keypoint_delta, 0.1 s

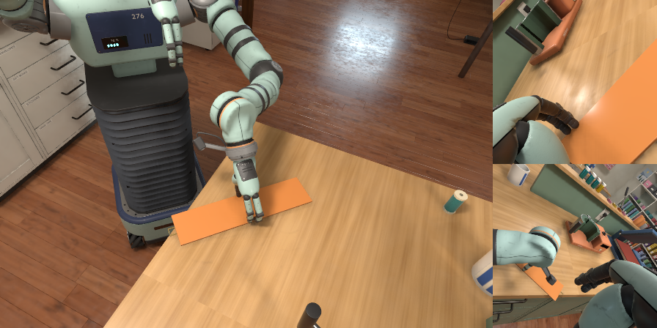R -128 345 612, 0 100 0, 34 0 -94, 81, tips 13 -10 103, 18 89 104, 3 90 105. L 27 607 430, 2 100 1, -41 0 91, 59, tips 12 -5 105, 17 -75 105, 3 -78 105. Camera 1480, 4 74 67, 100 -5 0

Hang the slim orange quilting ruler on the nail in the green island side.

R501501498 L502501498504499491492502517t503468494i500524497m500508500
